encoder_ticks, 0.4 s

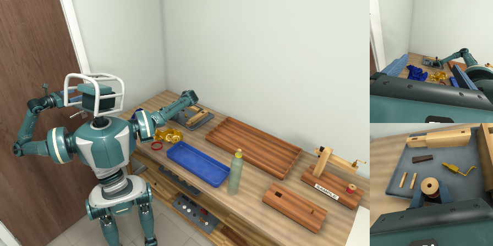R joints -55 112 17 111 -154 59 121, 466 -515 848, 54 -55 -64, -72 -69 -1, 33. L joints 55 44 2 143 -83 68 25, 303 103 1261, 41 -91 -7, -91 -41 6, 110. Torso joints 353. Base. Camera -1003 -71 1944, 75 -26 -61, -34 -94 -1
1420,3319,2244,3311,293,2720,3428,33,2677,2554,2070,3672,1102,2816,2337,110,353,0,0,2048

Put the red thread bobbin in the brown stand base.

1443,3311,2238,3319,302,2725,3410,0,2677,2554,2071,3673,1103,2816,2338,110,353,0,0,2048
